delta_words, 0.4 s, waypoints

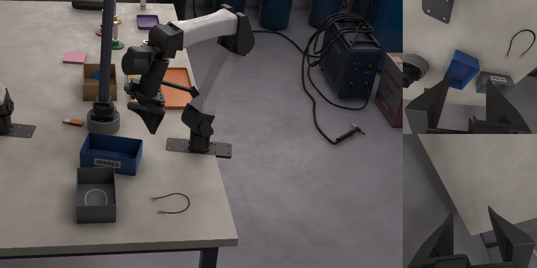R -526 1015 1305, 1 100 4, 100 -1 -2, 75. L -56 982 1504, -27 96 -10, 18 -5 -98, 75. Camera 1130, 5 56 83, 100 -8 0

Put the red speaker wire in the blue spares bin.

done
